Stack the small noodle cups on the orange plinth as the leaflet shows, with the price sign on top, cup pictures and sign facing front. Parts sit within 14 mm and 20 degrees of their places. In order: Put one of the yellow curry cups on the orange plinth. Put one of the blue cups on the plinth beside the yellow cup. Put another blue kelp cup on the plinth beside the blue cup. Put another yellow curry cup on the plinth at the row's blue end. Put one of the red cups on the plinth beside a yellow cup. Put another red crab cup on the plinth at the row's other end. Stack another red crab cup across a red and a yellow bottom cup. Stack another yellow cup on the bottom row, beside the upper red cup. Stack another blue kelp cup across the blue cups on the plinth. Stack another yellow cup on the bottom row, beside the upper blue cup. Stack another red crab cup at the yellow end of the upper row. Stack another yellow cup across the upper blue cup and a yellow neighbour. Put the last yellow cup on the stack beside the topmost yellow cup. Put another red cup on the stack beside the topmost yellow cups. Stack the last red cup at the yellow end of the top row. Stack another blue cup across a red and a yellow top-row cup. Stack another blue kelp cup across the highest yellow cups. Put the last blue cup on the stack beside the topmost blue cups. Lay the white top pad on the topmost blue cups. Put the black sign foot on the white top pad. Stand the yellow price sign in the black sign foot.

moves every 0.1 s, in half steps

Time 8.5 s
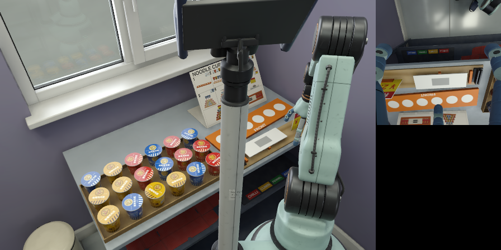C540 R600700468499600499400499502142t500418647i571541647m429541647e579578408

hold
R501492502
R501476504e500476500
R500458506503500500500e503456503
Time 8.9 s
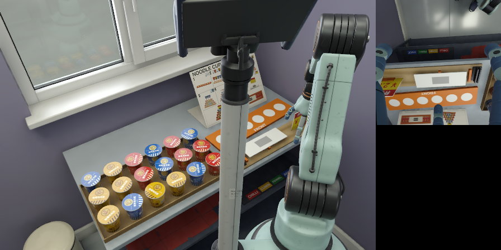C540 R600695468499600500400499502142t500418647i571541647m429541647e578577408

R499452508e502444506
R500462503e506450510
R499476496497500500500e506458513
R501494492e505480512
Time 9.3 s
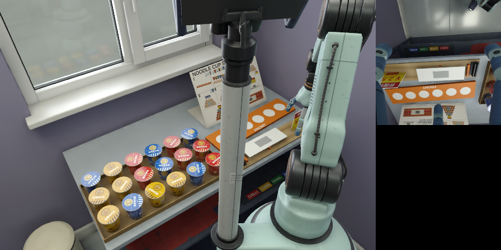C540 R600688469499600500400499501142t500418647i571541647m429541647e579565409

R501504492
hold
R499496496500500500500
hold
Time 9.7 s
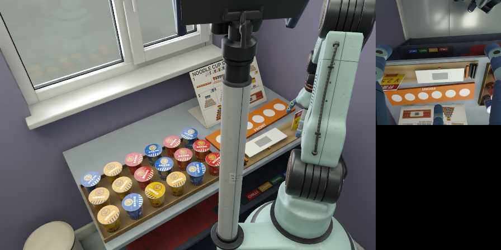C540 R600689467499600499400499502142t500418647i571541647m429541647e580565410

hold
B502499506
B506497518
B511496532
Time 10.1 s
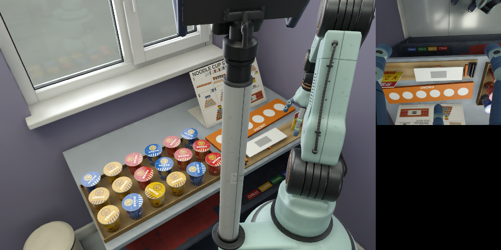C540 R597689470499600499400499498142t500418647i571541647m429541647e579565411

B515494544
B518493554
B521492563
B523492569
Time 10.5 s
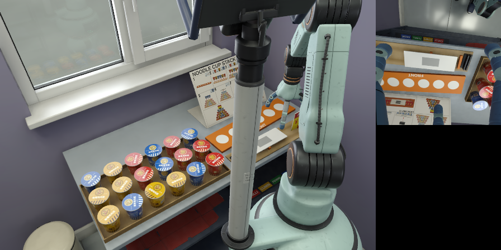C540 R582689482500600499402499480142t500418647i571541647m429541647e576565420

B524491573
B524491573
B523491571
B521492565
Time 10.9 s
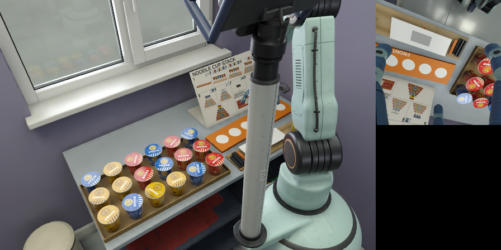C540 R561689494500600499409499459142t500418647i571541647m429541647e568565431

B520493560
B516494549
B513495539
B508497526
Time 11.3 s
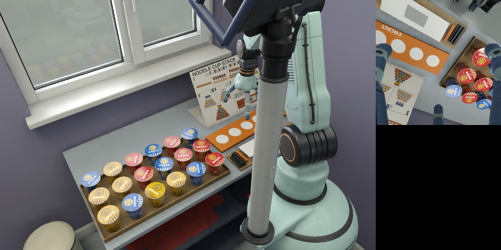C540 R546689498500600499415499447142t500418647i571541647m429541647e562565438

B504498513
hold
hold
hold
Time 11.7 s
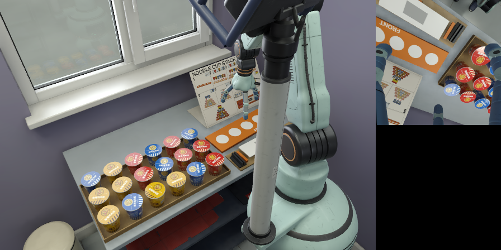C540 R545689498500600499416499446142t500418647i571541647m429541647e561565439

hold
R475506487500502500500t500502500i498499500m502499500
R448514474500506500500t500512500i490494500m510494500
R422522460500510500500i490494500m510494500
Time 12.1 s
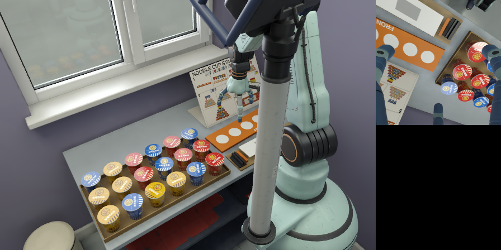C540 R538691494500600499414500449134t500425647i565537647m435537647e559565438

R403526450500514500500t500510500i491495500m509495500
R394528446500518500500t500507499i491495499m509495499
R390528445500522503500t500506500i491495500m509495500
R389528443500524503500t500505500i491495500m509495500
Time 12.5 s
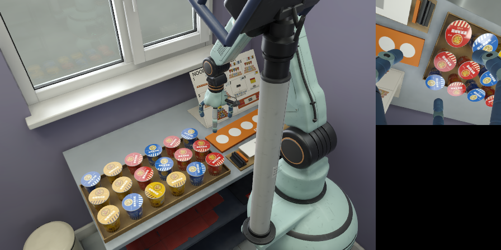C540 R514697482501600500408500462110t500435647i554531647m446531647e548567437

R389530443500524503500t500506500i491495500m509495500
R389530446500524503500t500507500i496498500m504498500
R387530445500526503500t500508500i496498500m504498500
R389530443500528503500t500501500i499499500m501499500
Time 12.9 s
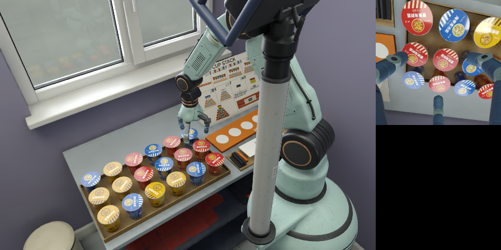C540 R490704470501600500402501481096t500443647i548528647m452528647e534572436

R389530443498530501500t500503500i490494499m510494499
R389530446497530503500t500501500i499499500m501499500
R389530446498528504500i499499500m501500500
R387530445500528503500t500503500i504502500m496502500
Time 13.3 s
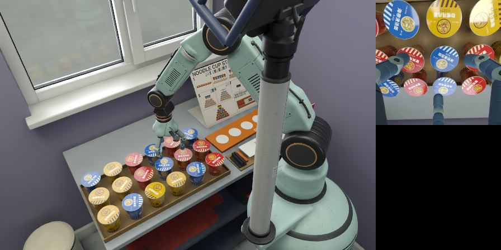C540 R466710458501600500400501503090t500444647i545526647m455526647e519581433

R386528443500528503500m498501500
R387528445500528503500
R387530445500528503500
R387532445500526503500
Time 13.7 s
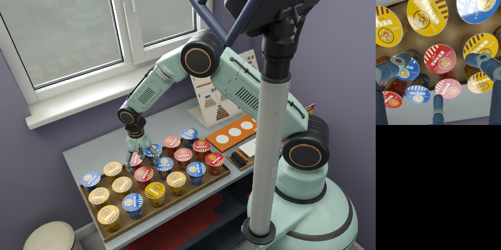C540 R441717445501600500403501524091t500446647i546527646m454526647e504593428

R389530446500524503500
R389530446500522503500
R389530446500520503500
R397528449500518503500
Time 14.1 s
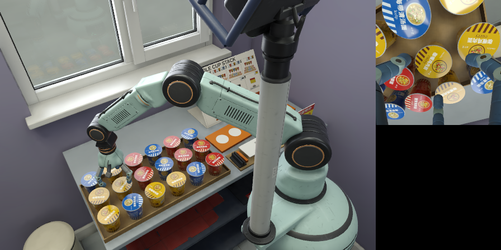C540 R417723433501600500408501539091t500446647i546527646m454526647e490611421

R408526456500514503500
R427520466500510503500
R448514477498506501500
R472506490
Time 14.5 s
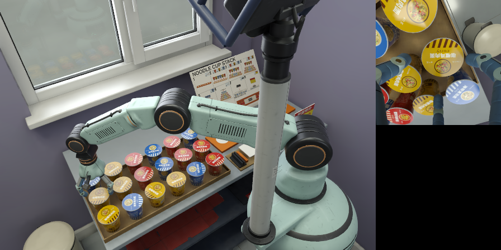C540 R403727426501600499411501545091t500446647i546527646m454526647e483630416

hold
R500500500501500502500
hold
hold
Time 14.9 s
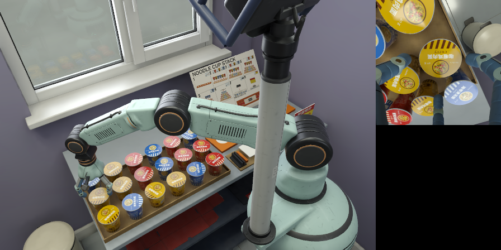C540 R403727426500600500411500545091t500446647i546527646m454526647e482631415

R498512491500502500500
R495526483500504500500
R497540487500504500500
R499548496
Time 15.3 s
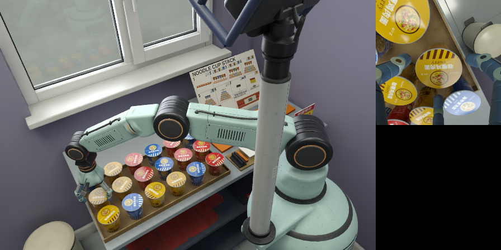C540 R402734423500600500412500548091t500446647i546527646m454526647e481636414

R500546500
R498534501
R500518500
hold
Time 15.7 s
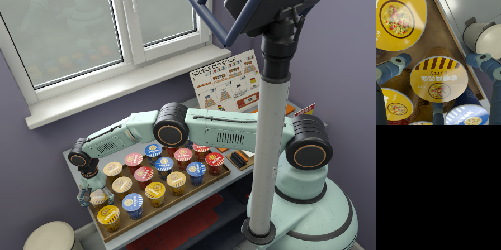C540 R402740423500600500412500548091t500446647i546527646m454526647e481641414

hold
Rt500505500i495498500m504498500
hold
Rt500505500i495497500m504498500
Rt500505500i496497500m504498500
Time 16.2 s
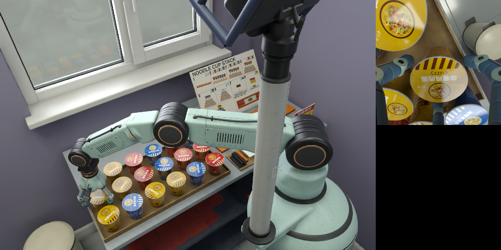C540 R402740423500600500412500548082t500451647i542525646m457525647e481641414

Rt500505500i496497500m504497500
Rt500505500i496498500m504497500
Rt500505500i496498500m504497500
Rt500505500i496498500m504498500
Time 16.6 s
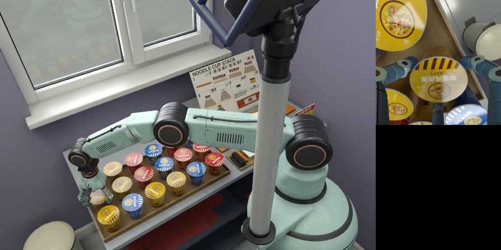C540 R402740423500600500412500548072t500457647i538522647m461522647e481641414

Rt500501500i500500501m501500500
Rt500504499i495497499m505497499
Rt500507498i490494498m510494498
Rt500511498i485492497m514492497
R500496500
R500472500i487493497
R500444500
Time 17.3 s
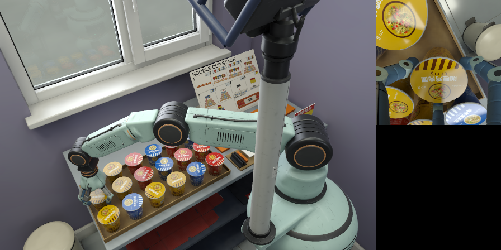C540 R402738424500600500412500548069t500459647i537522646m463521646e481639414

R500424500
R503418503
R514428509
R527446519
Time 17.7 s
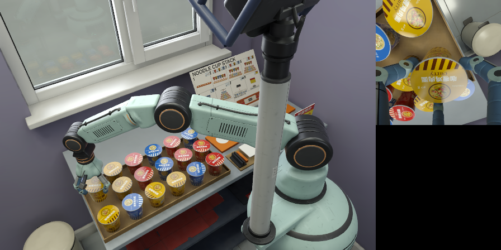C540 R403721424500600500412500547069t500459647i537522646m463521646e483626414

R543464531
R558476542500498500500
R574484554500496500500
R587492562499494498500
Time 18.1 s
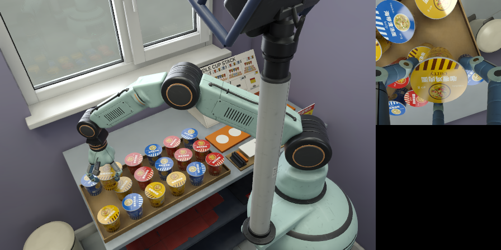C540 R416715433499600500411499546069t500459647i537522646m463521646e491609420

R596496570500494497500
R600498574502494499500
R603500575500492500500
R604500576499492498500
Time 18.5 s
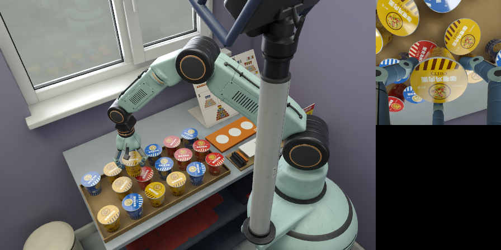C540 R438715449499600500409499541069t500459647i537522646m463521646e502596429

R604498576500492497500
R603498575500490497500
R602500573500490497500
R604500576502490499500
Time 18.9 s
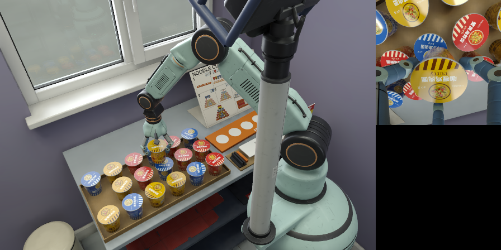C540 R461715466499600499406500535069t500459647i537522646m463521646e513588438

R604500576502490499500
R603500575502490499500
R603500575500490497500
R600498574500490497500
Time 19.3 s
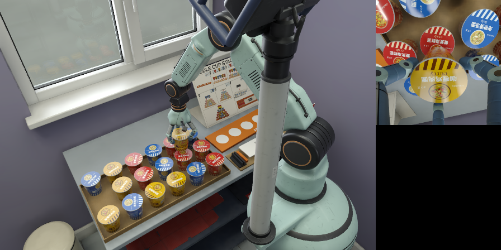C540 R484715483499600499404499527069t500459647i537522646m463521646e525584447

R603500575502490499500
R603500575502490499500
R603502575500490497500
R603506577502490499500
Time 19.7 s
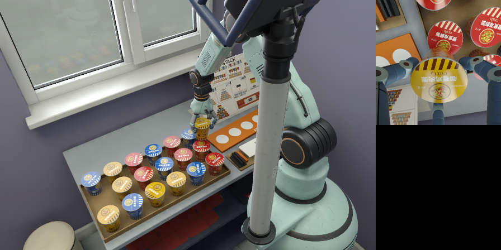C540 R507715499499600499402500519069t500459647i537522646m463521646e537583456

R603508577502490499500
R604510576502490499500
R600514574502490499500
R603518575500492497500
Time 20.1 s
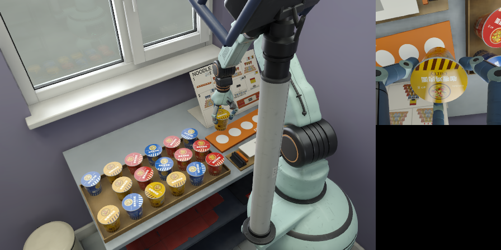C540 R529717516499600499401499511069t500459647i537522646m463521646e548587465

R603518575500492497500
R601518576502490499500
R601518576503490497500
R600518574503492497500
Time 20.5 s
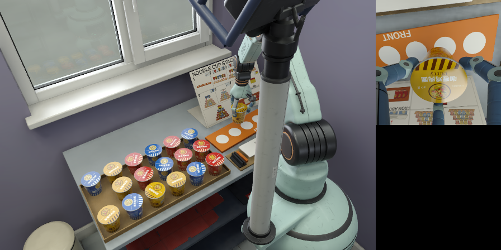C540 R552721533499600499400500504069t500459647i537522646m463521646e560595475

R602518573502494499500
R603520575502494499500
R601520576502492499500
R600518574502494499500
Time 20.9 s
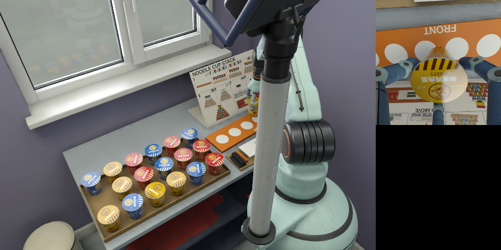C540 R575726550499600499400499498069t500459647i537522646m463521646e572607483

R593516570502496499500
R583516561502496499500
R565512547502496499500
R543508534
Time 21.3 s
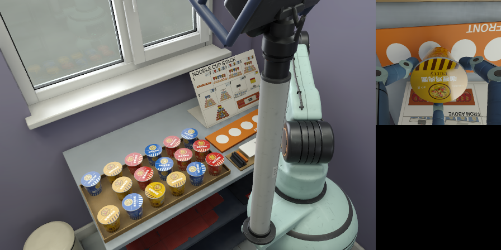C540 R593729563500600499400499495069t500459647i537522646m463521646e583622489

R521504518
hold
hold
hold
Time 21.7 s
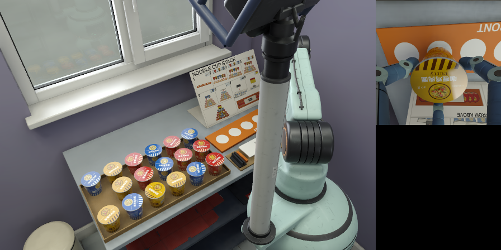C540 R596730565500600500400500495069t500459647i537522646m463521646e584625490

R503518500
R504536499
R503536500
R500526500
